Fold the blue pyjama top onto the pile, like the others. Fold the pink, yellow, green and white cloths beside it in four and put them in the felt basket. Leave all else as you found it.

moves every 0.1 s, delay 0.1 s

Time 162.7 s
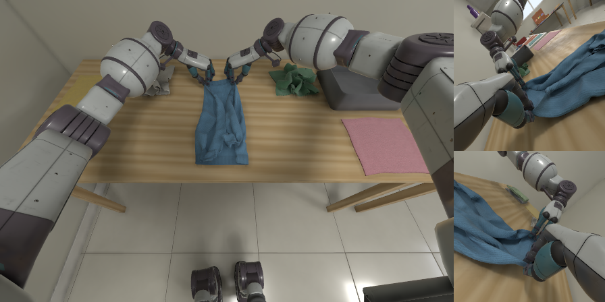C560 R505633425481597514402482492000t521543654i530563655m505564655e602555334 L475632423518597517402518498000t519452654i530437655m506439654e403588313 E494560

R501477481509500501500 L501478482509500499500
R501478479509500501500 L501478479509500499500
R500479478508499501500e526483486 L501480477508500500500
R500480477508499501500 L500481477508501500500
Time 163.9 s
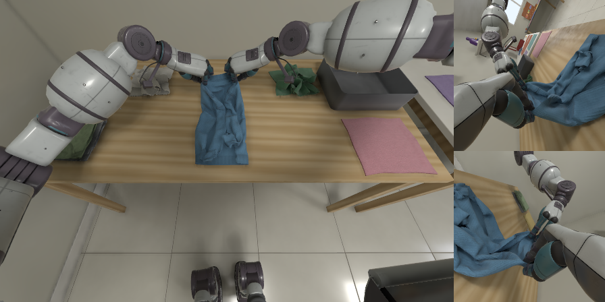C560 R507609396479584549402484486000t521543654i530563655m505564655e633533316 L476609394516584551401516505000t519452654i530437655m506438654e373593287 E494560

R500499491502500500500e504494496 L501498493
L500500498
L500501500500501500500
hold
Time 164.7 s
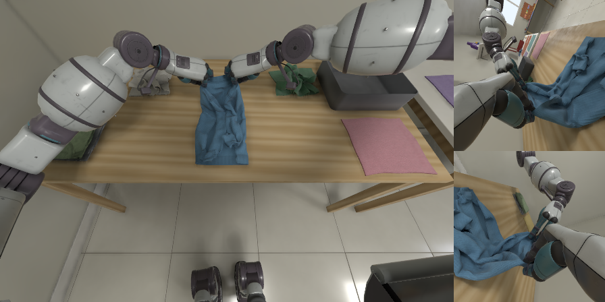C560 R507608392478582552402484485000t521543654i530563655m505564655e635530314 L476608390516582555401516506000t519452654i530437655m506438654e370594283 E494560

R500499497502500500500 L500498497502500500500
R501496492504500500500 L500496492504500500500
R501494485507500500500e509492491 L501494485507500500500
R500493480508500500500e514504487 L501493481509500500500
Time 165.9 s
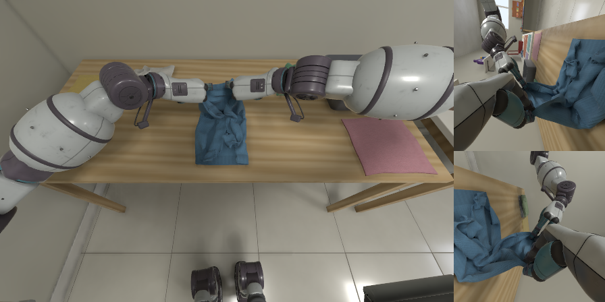C560 R508603372477562575403488480000t521543654i530563655m505564655e648547299 L476603370515561578401512510000t519452654i530437655m506438654e359598264 E494560

R501507473509500501500 L501507474509500500500
R501508473509500500500 L501508473509500500500
R501510473509500500500 L501509473509500500500
R501512474510500500500 L501511474509500501500
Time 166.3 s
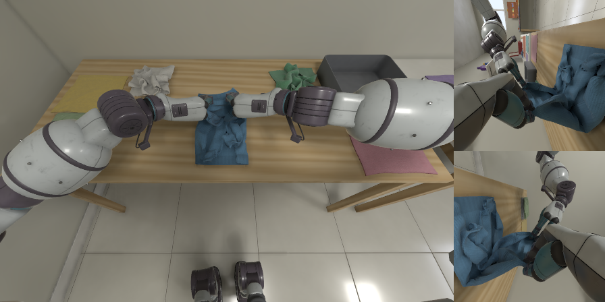C560 R508606360477552582403490479000t521543654i530563655m505564655e652559290 L477605359515551585401510511000t519452654i530437655m506438654e356601252 E494560

R501514475510500500500 L501514476509501501500
R501515476509500500500e504522480 L501515477509500501500
R500516478509500501500e503522480 L501516478510500500500
R500517479509500501500 L501517479509500500500
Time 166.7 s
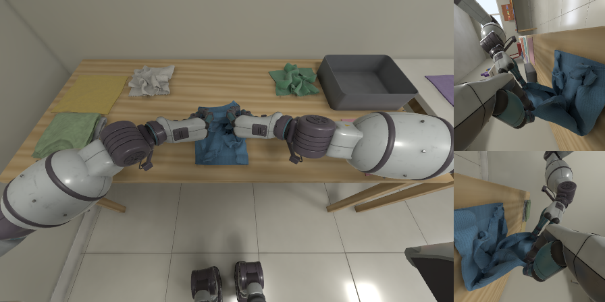C560 R509611350477540589403492478000t521543654i530563655m505564655e655569281 L477611349514539591401508512000t519452654i530437655m506438654e355606239 E494560

R500519479507500500500 L501519480507500501500
R501520481505500500500 L501520481504500501500
R501522483503500500500 L500521483502500500500
R501523485 L500523485502500500500
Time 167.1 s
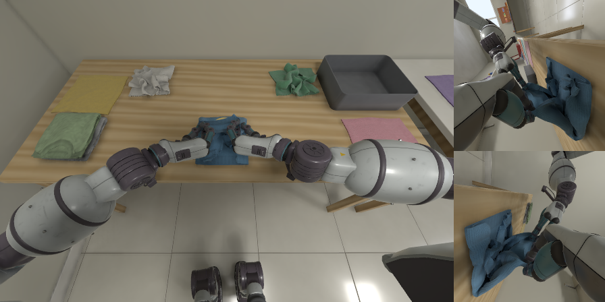C560 R509618342476532592403494477000t521543654i530563655m505564655e656578273 L478618340515531594401506513000t519452654i530437655m506438654e356610225 E494560

R500524487501500500500 L501524488
R500525489 L501525490
R500526492 L500526492
R500525495 L500525494
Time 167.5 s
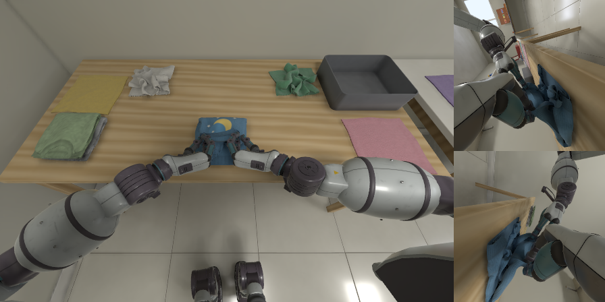C560 R509629337476530592403494477000t521543654i530563655m505564655e655585267 L478629335515530594401506514000t519452654i530437655m506438654e357613217 E494560

R500521496e497509495 L500521497
R500516498e498505498 L500515499
R500508500500500499500e499503499 L500508500
Re500501499
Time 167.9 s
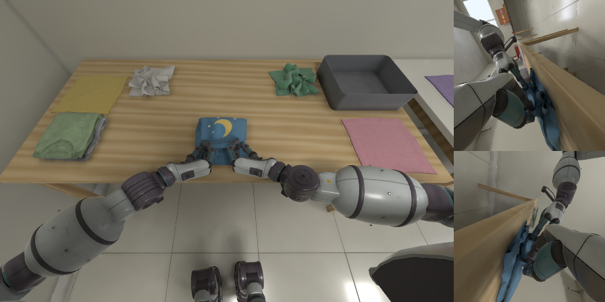C560 R509637336476530592403494477000t521543654i530563655m505564655e654590264 L478637334515530594401506513000t519452654i530437655m506438654e359615213 E494560

L500500500
hold
hold
hold
R501500499502500500500 L500500499501500500500
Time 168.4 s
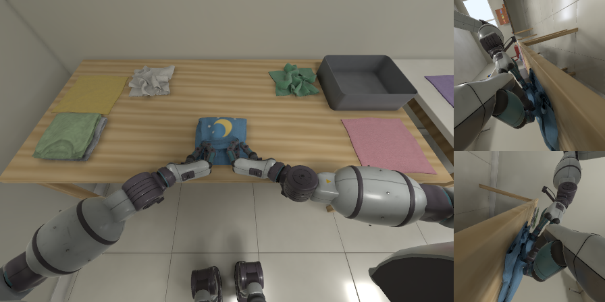C560 R509637336477531592403494477000t521543654i530563655m505564655e653590264 L478637334515530594401506513000t519452654i530437655m506438654e359615213 E494560

R501500499504500500500 L500500499504500500500
R500500498506500501500 L500500498507500500500
R500500498508500501500 L500499498509500500500
R500501497510500500500 L500500498509500500500
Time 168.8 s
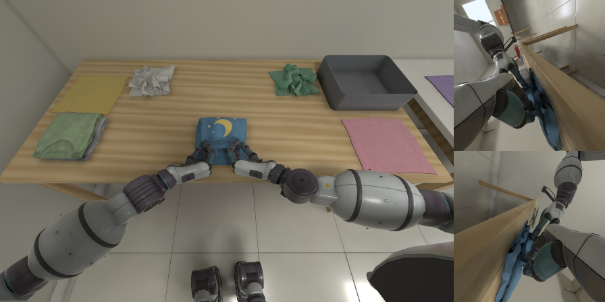C560 R509637335476524594403495477000t521543654i530563655m505564655e653592261 L478637334515523596401505514000t519452654i530437655m506438654e360616211 E494560

R500500498510500500500 L500501498509500501500
R500500498510500500500 L500501498510500501500
R500500498510500500500 L501500497510499501500
R500501497509500501500 L501500497510499500500
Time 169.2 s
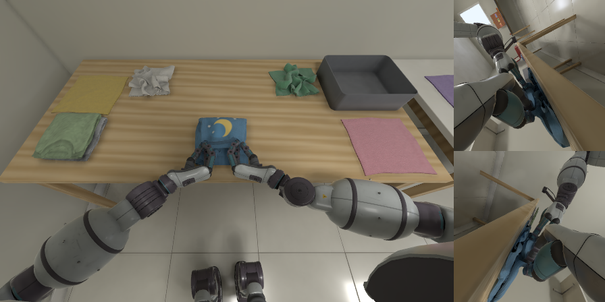C560 R509636335476510597403498476000t521543654i530563655m505564655e652597254 L478636333515510598401502515000t519452654i530437655m506438654e363618206 E494560

R501500498509500501500 L500500497509500500500
R501500498510500500500 L500500499509500500500
R500500498510500500500 L500500499509500501500
R499501498508500500500 L500501498508500501500
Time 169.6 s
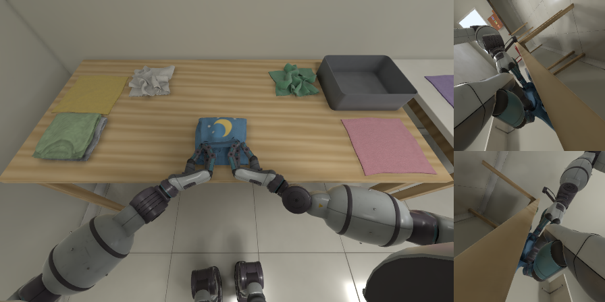C560 R509636334476497597403501476000t521543654i530563655m505564655e651601250 L478635332514497599401500514000t519452654i530437655m506438654e367622200 E494560

R500500499505500500500 L500501498506500500500
R500500499
R500500500501501500500
hold
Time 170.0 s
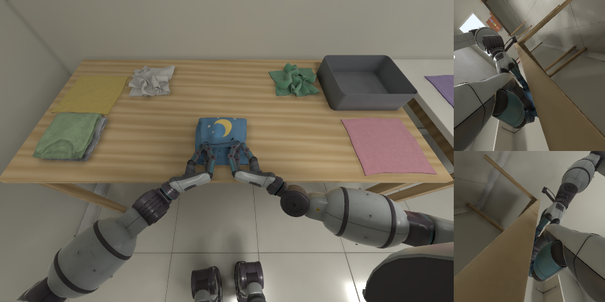C560 R509635333476491597403502476000t521543654i530563655m505564655e650602249 L478635332514490598401498514000t519452654i530437655m506438654e369623197 E494560

R500500500
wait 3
Rt504533487 Lt505470488
Rt503523491i499489495m501497496 Lt504481492i499511495m500500498
Rt501503497i500510501m501511500 Lt503501498i500493500m500488500
R501500500t500489499i500520500m501519499 Lt502516500i500486499m500477502
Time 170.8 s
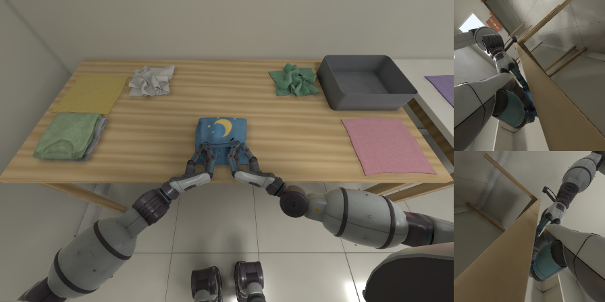C560 R509635333477490597403502477000t521543654i530563655m505564655e650603249 L478635332514490598401498514000t519452653i530436655m506438654e369624197 E494560

Rt500485500i500522500m501518500 Lt502519500i500479499m500480501
Rt500485501i500517499m501513500 Lt501518501i500481500m500487501
Rt500494500i500506499m500505500 Lt500507500i500490500
Lm500499500
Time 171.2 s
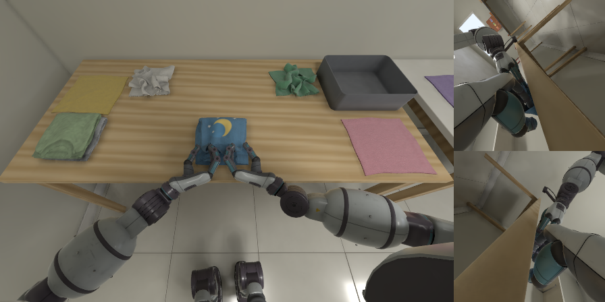C560 R510635333477490597403502477032t521532653i530585655m506584654e650602249 L478635332514490598401498514031t521468653i530417654m506416655e369624197 E494560

Ri500499500 Lt500499500i500501500
R500500499 L499500499
R501501498
L499501498
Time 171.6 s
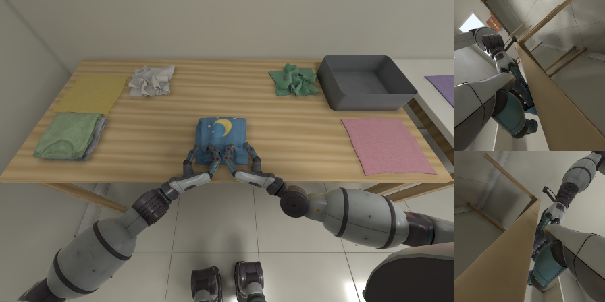C560 R510635333477490597403502477035t521530653i530585654m506586654e650603249 L478635331514490598401498514034t522469653i530415655m506415655e369623197 E494560

R501501499 L499501498
R501500499
R502500498 L499500499
L499500498
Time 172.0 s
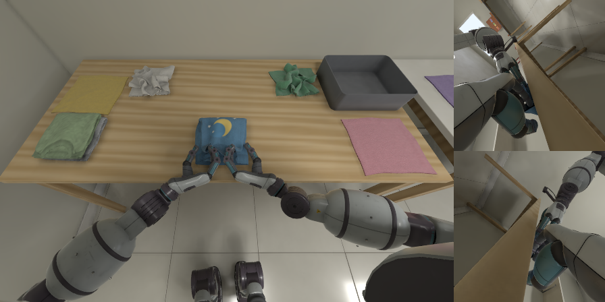C560 R510635332477490597403502477035t521530653i530585654m506586654e651602249 L478636331514490598401498514034t522469653i530415655m506415655e369623196 E494560

R501501499 L499501498
R501501499
hold
hold
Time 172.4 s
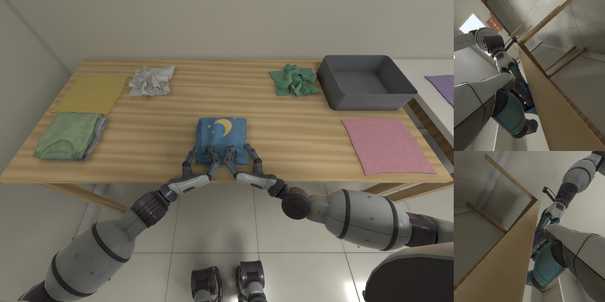C560 R511636332477490597403502477035t521530653i530585654m506586654e651602249 L477636330514490598401498514034t522469653i530415655m506415655e369623196 E494560

hold
B496500500
B483500500
L500499498 B469500500
B460500500
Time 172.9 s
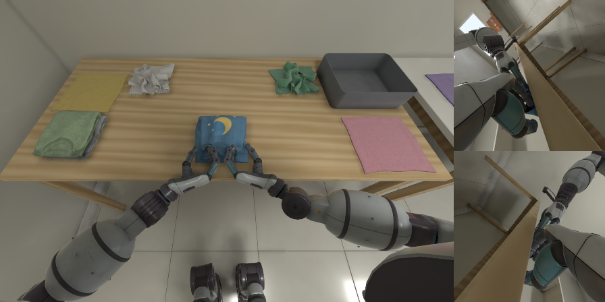C560 R511636331476491597403502477035t521530653i530585654m506586654e651601248 L477636329514490599401498514034t522469653i530415655m506415655e369622195 E494560

B461500500
B473500500
hold
hold
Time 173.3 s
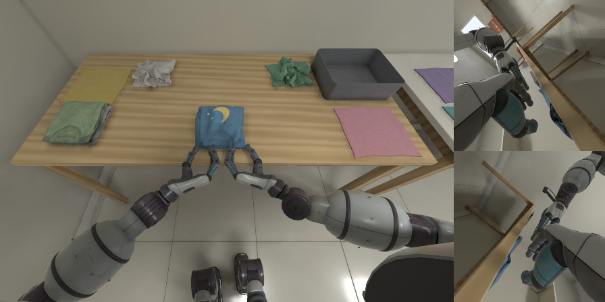C559 R511635333477490597403502477035t521530653i530585654m506586654e651602251 L477635331514489598401498514034t522469653i530415655m506415655e368623198 E494560

hold
hold
hold
hold
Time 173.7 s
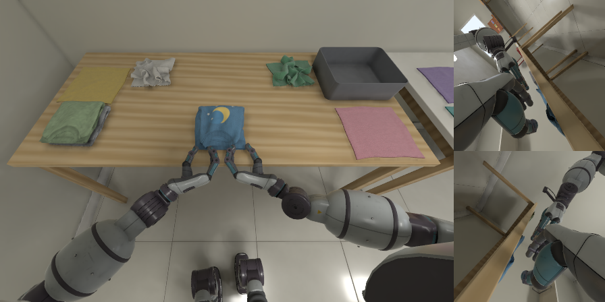C560 R511636332477490597403502477035t521530653i530585654m506586654e651601248 L477636330514490598401498514034t522469653i530415655m506415655e369623195 E494560

hold
hold
hold
hold
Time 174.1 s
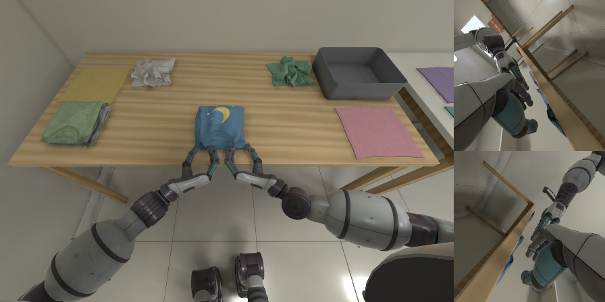C560 R511636332477490597403502477035t521530653i530585654m506586654e651601248 L477636330514490598401498514034t522469653i530415655m506415655e369623195 E494560

R502497500497500500500 L498497500497500500500
R504493502493501500500 L495493501493499500500
R506489503489501499500 L492489502489499500500
R507486503486501499500 L491488502486499499500
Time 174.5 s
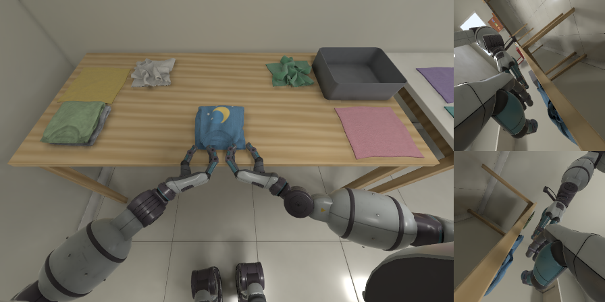C560 R512634332477497597403501477035t521530653i530585654m506586654e652600248 L476634330514497599401499513034t522469653i530415655m506415655e367621196 E494560

R507485504485501500500 L490486503485499499500
R507486504485501500500 L490486504484498500500
R507487505485501499500 L490487504484498500500
R507488505484502499500 L491488504484499500500
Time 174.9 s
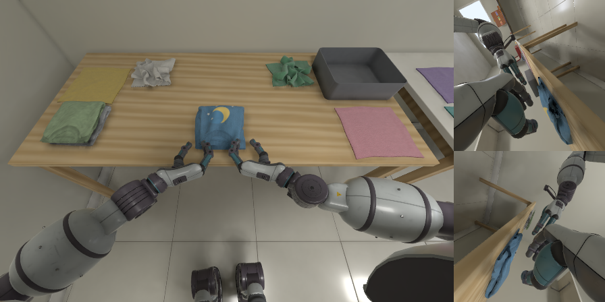C560 R515629334479518596402497479035t521530653i530585654m506586654e657591252 L472629332511519598401503511034t522469653i530415655m506415655e358613203 E494560

R507489505484502500500 L491490504485499499500
R507491506484501500500 L490491505485498499500
R508493506484501499500 L491492505484499500500
R508494507484501499500 L491494505484499500500
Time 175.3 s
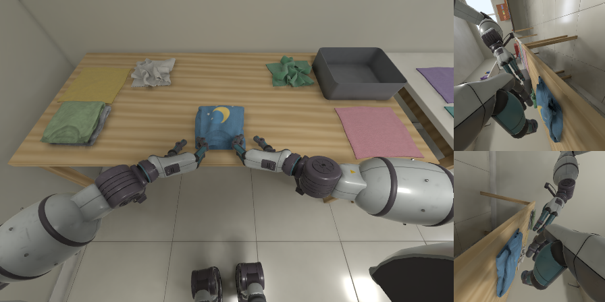C560 R518626336481540590402494482035t521530653i530585654m506586654e660578261 L468626333510540591400506508034t522469653i530415655m506415655e351605213 E494560

R507495507484501499500 L491496506484499500500
R507496508484501499500 L491496507484499500500
R507496508484501499500 L491495507484500500500
R507496508484501498500 L491496507484500500500
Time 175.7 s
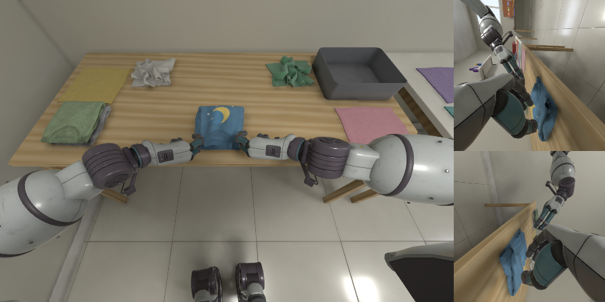C560 R521625338484560579401493485035t521530653i530585654m506586654e661567268 L464625335508560580400507505034t522469653i530415655m506415655e345595224 E494560

R506496508484500498500 L492496507484499500500
R506497509484500499500 L492497508484499500500
R506497510483501499500 L492497508484499500500
R506497510483501499500 L492497508484500500500
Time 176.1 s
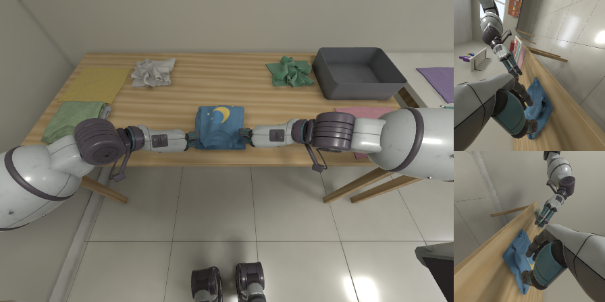C560 R524625341486576563401492487035t521530653i530585654m506586654e661558274 L460625337508577564400508502034t522469653i530415655m506415655e343589233 E494560

R506497511484501498500 L492497509484500500500
R506498511484501498500 L492497509484499500500
R506498510484501499500 L493498509484499500500
R506498511484501499500e493490516 L493498510485499501500
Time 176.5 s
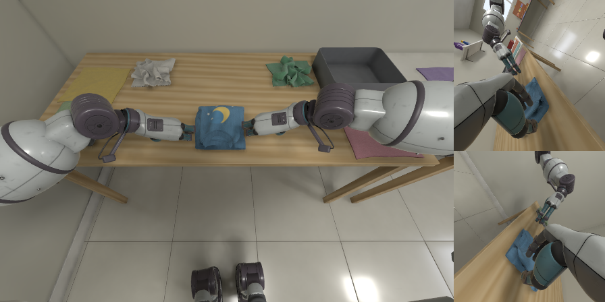C560 R527624345489589544401492490035t521530653i530585654m506586654e660553279 L457624340507589544400508500034t522469653i530415655m506415655e344587242 E494560

R506499511484501498500e492493517 L493498510485499501500
R505499511484501498500 L493499510485499500500
R504500509487501499500 L494500509487499500500
R502499507491501499500 L496499506490500501500
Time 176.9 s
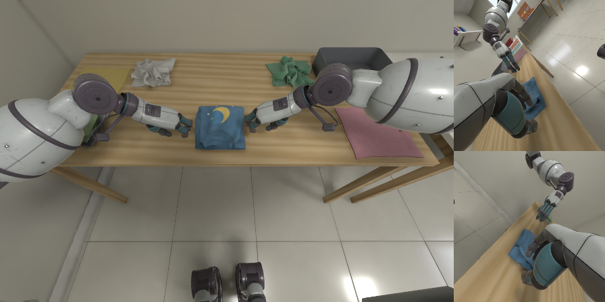C560 R530624348491597523401493493035t521530653i530585654m506586654e657550286 L454624343507597524400508497034t522469653i530415655m506415655e347587251 E494560

R502499503495500499500 L498499502
hold
L500500499500499500500
hold
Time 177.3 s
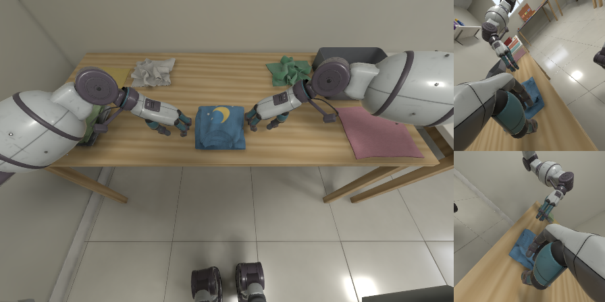C560 R530624349492598517400493494035t521530653i530585654m506586654e655551288 L453624344506598518400507497034t522469653i530415655m506415655e349588255 E494560

hold
R498501505500502502500t500498500i500503500m500503500 L502500506500499498500t500502500i500498500m500498500
R495500511499503504500t500494500i500506500m500506500 L503500511499497496500t500506500i500494500m500494500
R493501516498505506500t500491500i500509500m500509500 L505501516499496494500t500509500i500491500m500491500
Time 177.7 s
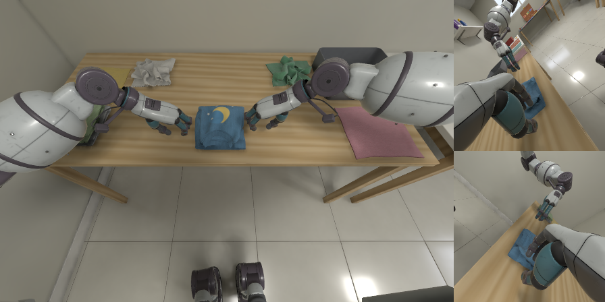C560 R530624351491598517400491495037t521529653i530587654m506587654e655551289 L453624346508598518401509495036t521470653i530414655m506414655e349588256 E494560

R491502519498506507500t500491500i500508500m500508500 L507502520499494493500t500509500i500491500m500491500
R490502519498507508500 L508503520499493492500
R490502518499507508500 L507503519499493492500
R491504516499507508500 L507504517499494492500
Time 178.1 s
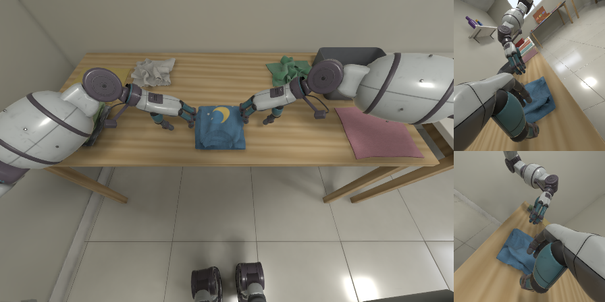C560 R525625358482597514402481505055t521520653i530596654m506596654e653554291 L456625353516597516403519486055t521479653i530404655m506404655e352592257 E494560

R491505514498507508500e496506504 L508505515499494492500
R492506513498507508500 L508506514499493492500
R491505511499507508500 L508506513499493492500
R491507509499507508500 L507507510499494492500
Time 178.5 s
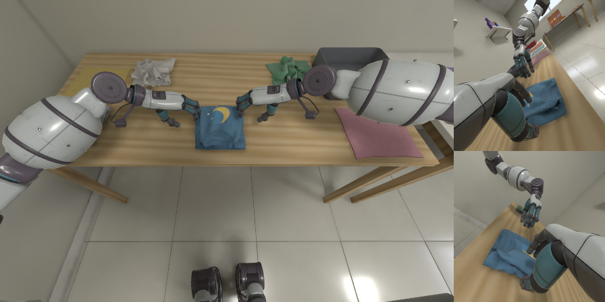C560 R521627364473595514406471515056t521520653i530596654m506596654e651557293 L460627360526595516407530476056t521480653i530404655m506404655e356597258 E494560

R492508507498507508500 L507507508499494492500
R492509505498507508500 L507509507499493492500
R492510503499507508500 L508510505499493492500
R492513501499505506500 L508513503500495494500
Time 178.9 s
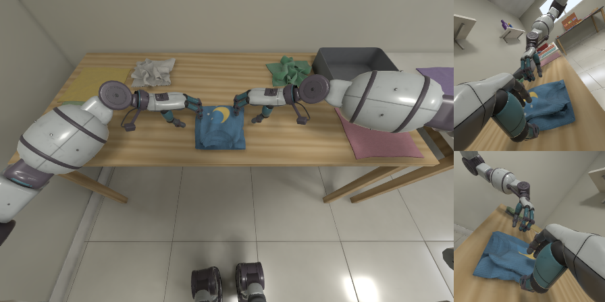C560 R516630367463592514412461526056t521520653i530596654m506596654e650561293 L464630364536592517414540467056t521480653i530404655m506404655e358602256 E494560

R493517500499504504500 L508517502500497496500
R493519499500502503500 L507519501
R495517499e496508502 L505517500500499499500
R497510499e497502503 L502510500
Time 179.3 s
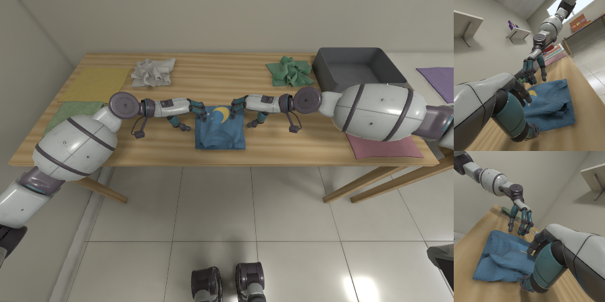C560 R513637367458590514416456530056t521520653i530596654m506596654e648567292 L467637364540590518418544463056t521480653i530404655m506404655e361607254 E494560

R499503500e499500501
L500500500
hold
hold
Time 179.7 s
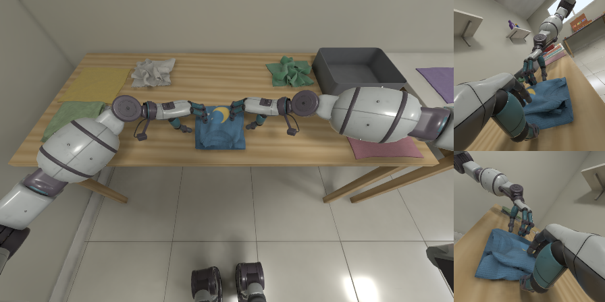C560 R513639367458590515416456530056t521520653i530596654m506596654e648568293 L467639364540590518418544463056t521480653i530404655m506404655e362609254 E494560

R501502501 L500502500
R501504500 L500504500
R500508500 L500508500
R500510500 L500509500
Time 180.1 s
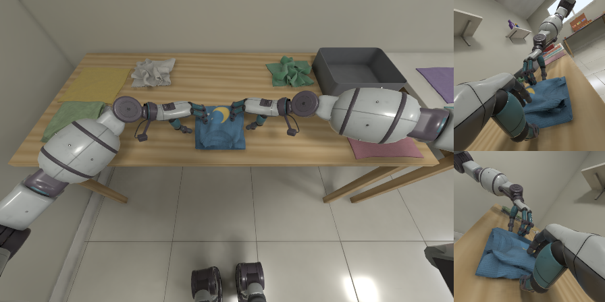C560 R513640367458590515416456530056t521520653i530596654m506596654e648569293 L467640364540590518418544463056t521480653i530404655m506404655e362609253 E494560

R500509500 L500508500
R499505500 L500505500
L500503500
R500501500
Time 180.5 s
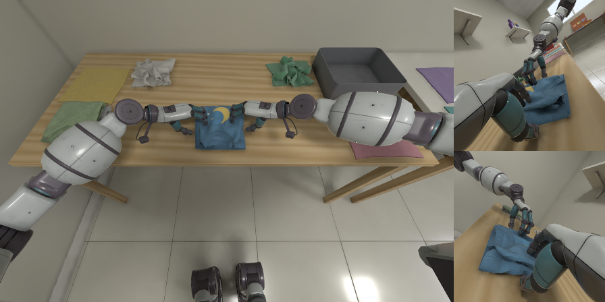C560 R513643367458590515416456530056t521520653i530596654m506596654e647571293 L467642365540590518418544463055t521479653i530404655m506404655e363610253 E494560

hold
Lt500502501
Rt500502500i500499500m500498500 Lt500498501i500502500m500502500
R498501501t500505500i500495500m500495500 L502502501t500495500i500505500m500505500
R496501502 L504503502t500495500m500505500
R496501502t500504500i500495500m500495500 L505502502t500495500i500505500m500505500
